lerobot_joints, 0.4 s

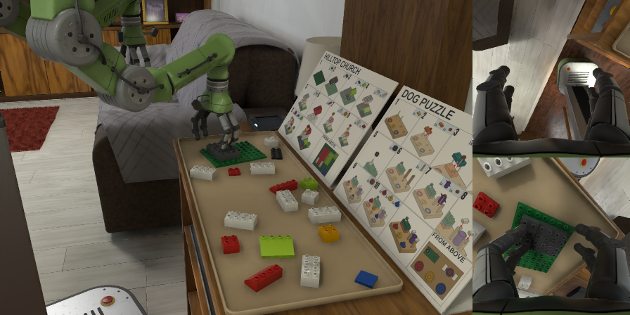R joints -17 -8 42 68 139 128 44, 461 -56 60, -3 8 -100, -31 95 9, 76, tips 19 -46 146, 18 46 146, -18 48 146, -18 -49 146. L joints 22 -39 86 68 64 -153 133, 392 321 190, 0 0 -100, 0 -100 0, 126, tips 18 74 147, 18 -74 147, -18 -74 147, -18 74 147. Torso joints 741. Base. Camera -147 -1058 523, 52 75 -41, 83 -56 0
{"right_j1.pos": -17.3, "right_j2.pos": -8.3, "right_j3.pos": 42.3, "right_j4.pos": 68.3, "right_j5.pos": 139.1, "right_j6.pos": 128.4, "right_j7.pos": 44.2, "right_grip.pos": 60, "right_thumb_x.pos": 18.6, "right_thumb_y.pos": -46.0, "right_thumb_z.pos": 146.5, "right_index_x.pos": 18.4, "right_index_y.pos": 46.0, "right_index_z.pos": 146.3, "right_middle_x.pos": -18.4, "right_middle_y.pos": 48.0, "right_middle_z.pos": 146.5, "right_ring_x.pos": -18.4, "right_ring_y.pos": -48.5, "right_ring_z.pos": 146.1, "left_j1.pos": 21.5, "left_j2.pos": -38.7, "left_j3.pos": 85.5, "left_j4.pos": 67.9, "left_j5.pos": 64.2, "left_j6.pos": -152.9, "left_j7.pos": 132.7, "left_grip.pos": 100, "left_thumb_x.pos": 18.4, "left_thumb_y.pos": 74.0, "left_thumb_z.pos": 146.6, "left_index_x.pos": 18.4, "left_index_y.pos": -74.1, "left_index_z.pos": 146.5, "left_middle_x.pos": -18.4, "left_middle_y.pos": -74.1, "left_middle_z.pos": 146.5, "left_ring_x.pos": -18.4, "left_ring_y.pos": 74.1, "left_ring_z.pos": 146.5, "t1.pos": 740.6, "forward.pos": 0.0, "left.pos": 0.0, "turn_left.pos": 0.0}

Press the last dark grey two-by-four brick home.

{"right_j1.pos": -17.6, "right_j2.pos": -6.4, "right_j3.pos": 37.7, "right_j4.pos": 67.3, "right_j5.pos": 142.7, "right_j6.pos": 122.5, "right_j7.pos": 48.2, "right_grip.pos": 60, "right_thumb_x.pos": 18.5, "right_thumb_y.pos": -45.5, "right_thumb_z.pos": 146.4, "right_index_x.pos": 18.4, "right_index_y.pos": 45.7, "right_index_z.pos": 146.2, "right_middle_x.pos": -18.4, "right_middle_y.pos": 47.7, "right_middle_z.pos": 146.5, "right_ring_x.pos": -18.4, "right_ring_y.pos": -47.1, "right_ring_z.pos": 146.9, "left_j1.pos": 21.3, "left_j2.pos": -38.1, "left_j3.pos": 85.3, "left_j4.pos": 67.3, "left_j5.pos": 64.1, "left_j6.pos": -152.8, "left_j7.pos": 132.8, "left_grip.pos": 100, "left_thumb_x.pos": 18.4, "left_thumb_y.pos": 74.0, "left_thumb_z.pos": 146.6, "left_index_x.pos": 18.4, "left_index_y.pos": -74.1, "left_index_z.pos": 146.5, "left_middle_x.pos": -18.4, "left_middle_y.pos": -74.1, "left_middle_z.pos": 146.5, "left_ring_x.pos": -18.4, "left_ring_y.pos": 74.1, "left_ring_z.pos": 146.5, "t1.pos": 740.3, "forward.pos": 0.0, "left.pos": 0.0, "turn_left.pos": 0.0}
